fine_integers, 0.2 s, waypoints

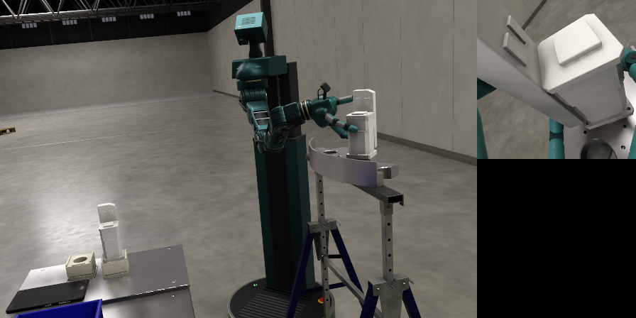R 470 597 462, -1 93 -36, 50 -31 -81, 97, tips 0 -52 153, 60 35 152, -43 25 152. Camera 1689 1002 665, -80 -56 -21, -55 83 -10
47001,59736,46164,-18829,-5058,-3365,9737,0,-5156,15303,6007,3468,15186,-4333,2502,15248

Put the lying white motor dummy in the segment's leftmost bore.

46987,59665,45747,-18818,-5071,-3389,8291,0,-3803,15073,1926,1122,14713,-1736,961,14632
